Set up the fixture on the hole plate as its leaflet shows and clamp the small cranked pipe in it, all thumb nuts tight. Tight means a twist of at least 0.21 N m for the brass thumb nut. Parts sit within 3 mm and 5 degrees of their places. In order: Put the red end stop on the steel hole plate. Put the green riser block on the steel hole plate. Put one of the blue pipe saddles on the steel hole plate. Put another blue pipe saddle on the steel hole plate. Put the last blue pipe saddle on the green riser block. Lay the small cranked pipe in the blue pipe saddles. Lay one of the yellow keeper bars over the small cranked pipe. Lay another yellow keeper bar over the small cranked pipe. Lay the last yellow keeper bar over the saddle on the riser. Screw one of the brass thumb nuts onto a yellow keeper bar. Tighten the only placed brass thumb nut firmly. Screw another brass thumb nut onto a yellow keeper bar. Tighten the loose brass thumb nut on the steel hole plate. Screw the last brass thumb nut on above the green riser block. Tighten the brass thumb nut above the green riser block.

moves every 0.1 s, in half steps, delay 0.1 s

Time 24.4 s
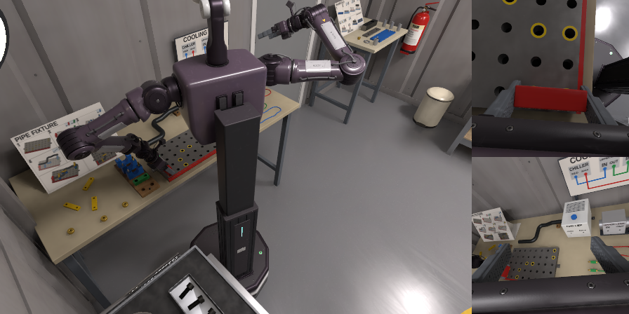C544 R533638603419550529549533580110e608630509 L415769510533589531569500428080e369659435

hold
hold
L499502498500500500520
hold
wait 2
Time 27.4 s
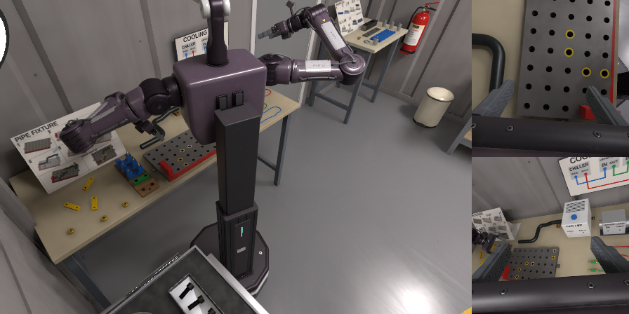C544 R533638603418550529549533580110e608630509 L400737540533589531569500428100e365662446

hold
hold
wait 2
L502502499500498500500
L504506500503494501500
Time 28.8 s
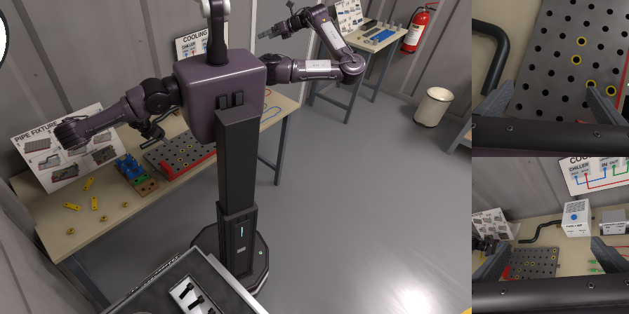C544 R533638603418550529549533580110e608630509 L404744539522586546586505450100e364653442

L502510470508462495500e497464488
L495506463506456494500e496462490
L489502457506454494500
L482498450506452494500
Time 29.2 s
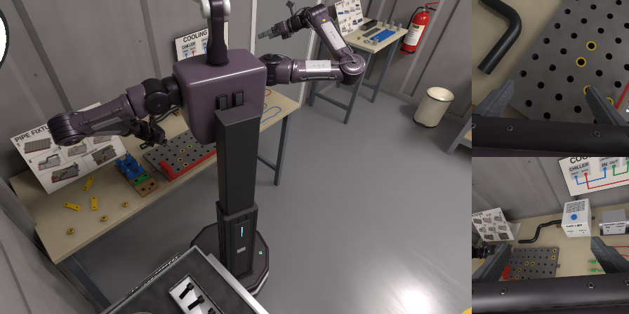C544 R533638602418550529549533580110e608630509 L404746532509583555598503480100e363645439

L475494442504448495500
L467492438502448496500
L463488436502448496500
L462484434501450497500
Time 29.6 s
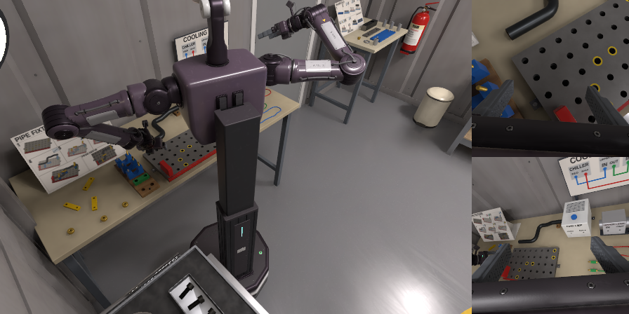C544 R533638602418550529549533580110e608630509 L397745519490582556598499519100e363636438

L460482433500452500500e502470499
L461482435500456500500e504474495
L464482440501460502500
L467482445499466503500
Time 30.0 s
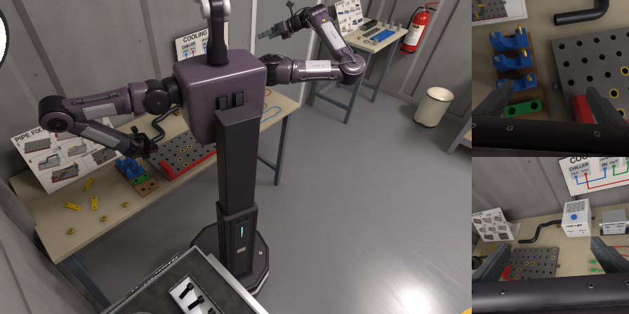C544 R533638603418550529549533580110e608630509 L389741504472582549585498552100e363629438

L474484452499472503500
L480488465499478503500
L489494479498486501500
L494496490
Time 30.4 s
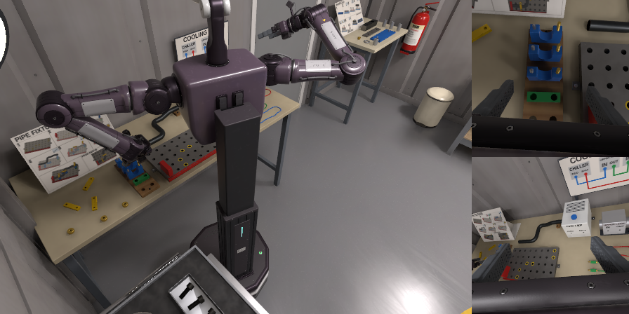C544 R533638603418550529549533580110e608630509 L383738495461582542573499568100e363627438

hold
hold
hold
hold
L501522497
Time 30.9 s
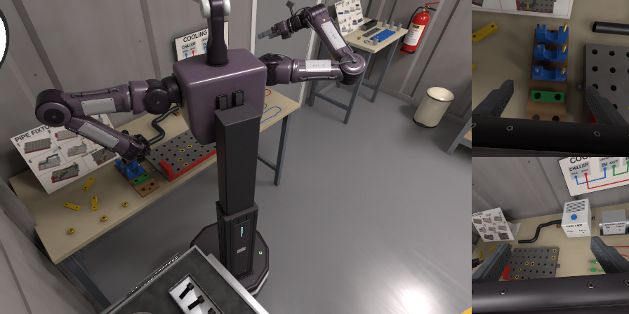C544 R533638603418550529549533580110e608630509 L383738495461582541572500569100e363626439

L501550497
L499576498501498502500
L499594498
L501596497
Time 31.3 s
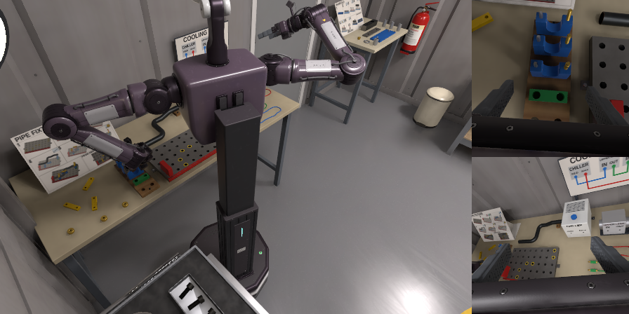C544 R533638603418550529549533580110e608630509 L383751495460582541572500570100e363638437

L501586497
L501564497
L503540498
L502524499
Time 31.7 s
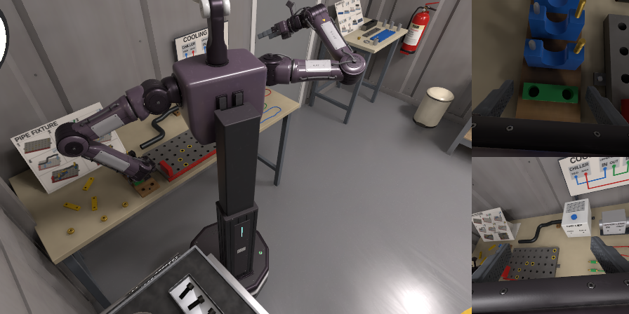C544 R533638603419550529549533580110e608630509 L383769495460582541572500570100e368656435

L501518497
L501510497
hold
hold
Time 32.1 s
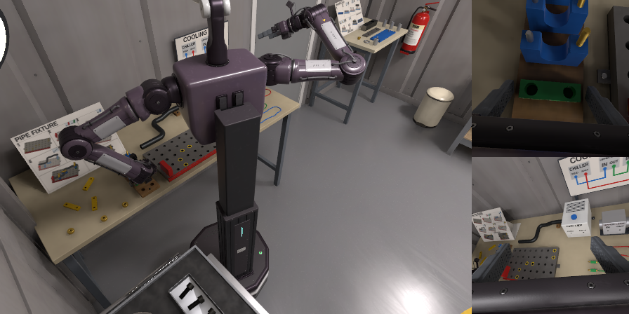C544 R533638603418550529549533580110e608630509 L383772495460582541572500570100e368659435

L499500498500500500471
hold
hold
L501498497
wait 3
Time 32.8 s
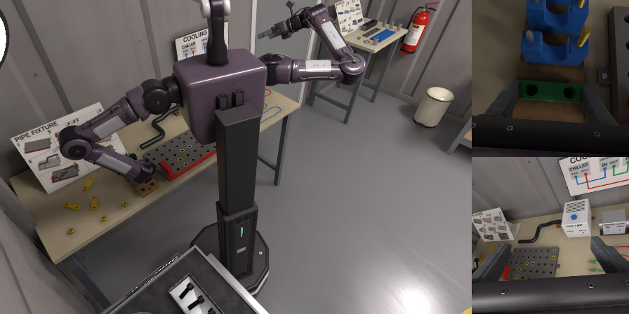C544 R533638603418550529549533580110e608630509 L383772495460582541572500570080e368658435

hold
L501476497
L502448499500502500500
L503422505500514500500
L508408516500528500500
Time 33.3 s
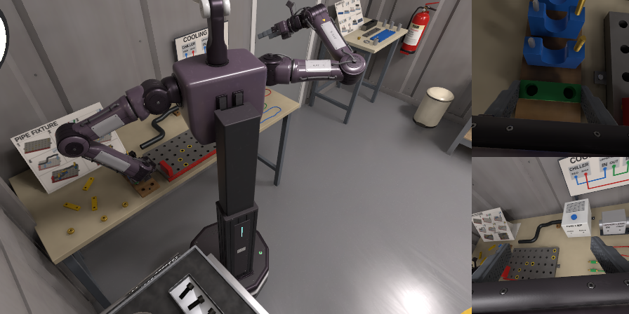C544 R533638603418550529549533580110e608630509 L383764495461582542573500568080e365649435

L521418544500534500500
L535440573502534499500
L541462590502534499500
L544476595500534500500
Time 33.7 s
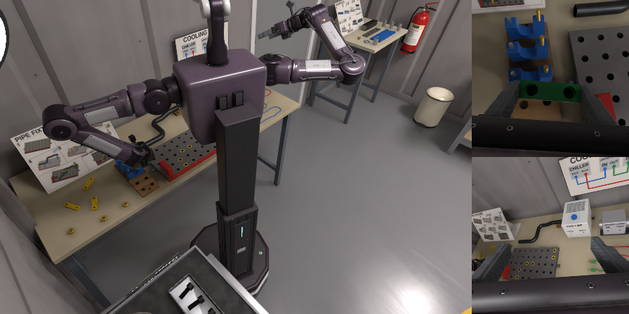C544 R533638602418550529549533580110e608630509 L389748507473582550588500547080e363638437

L548486597500532500500
L550492596502532499500
L550496594502534499500
L551500591500534500500
